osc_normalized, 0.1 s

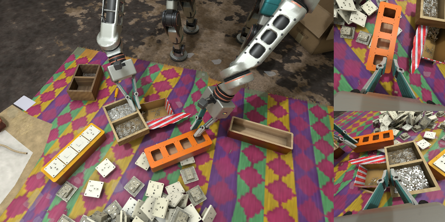R 585 -207 94, 49 51 -71, 73 -69 0, 8. L 606 53 84, 26 -29 -92, -75 -66 0, 18. Camera 1033 85 772, -55 -20 -81, -33 95 -1

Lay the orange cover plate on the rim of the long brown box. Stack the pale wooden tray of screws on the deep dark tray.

[0.000, 0.000, 0.000, 0.000, 0.000, 0.000, 1.00, 0.000, 0.000, 0.000, 0.000, 0.000, 0.000, 0.80]
